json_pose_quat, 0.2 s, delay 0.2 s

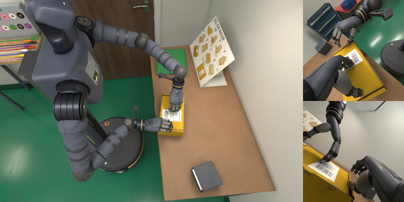R 454 -191 962, 74 -10 -66, 66 -10 75, 30, tips 15 24 124, 21 69 126, 4 69 126, -12 70 121, -28 72 109. L 500 -40 958, -3 19 -98, 23 96 18, 80, tips 15 1 124, 21 -94 125, 5 -93 125, -13 -95 121, -27 -95 106. Base. Camera 360 -575 1901, 2 51 -86, 99 -10 -4
{"right": {"position": [0.454, -0.191, 0.962], "rotation": [0.309, 0.689, 0.597, 0.270], "gripper": 0.030, "thumb": [0.015, 0.024, 0.124], "index": [0.021, 0.069, 0.126], "middle": [0.004, 0.069, 0.126], "ring": [-0.012, 0.070, 0.121], "little": [-0.028, 0.072, 0.109]}, "left": {"position": [0.500, -0.040, 0.958], "rotation": [0.027, -0.114, -0.989, -0.095], "gripper": 0.080, "thumb": [0.015, 0.001, 0.124], "index": [0.021, -0.094, 0.125], "middle": [0.005, -0.093, 0.125], "ring": [-0.013, -0.095, 0.121], "little": [-0.027, -0.095, 0.106]}, "base": [0.000, 0.000, 0.000]}

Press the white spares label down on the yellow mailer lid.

{"right": {"position": [0.455, -0.193, 0.960], "rotation": [0.309, 0.689, 0.598, 0.268], "gripper": 0.038, "thumb": [0.011, 0.017, 0.125], "middle": [0.004, 0.070, 0.126]}, "left": {"position": [0.526, -0.049, 0.964], "rotation": [0.026, -0.112, -0.988, -0.099], "gripper": 0.081, "thumb": [0.015, 0.000, 0.124], "middle": [0.003, -0.095, 0.125], "ring": [-0.013, -0.094, 0.121]}}
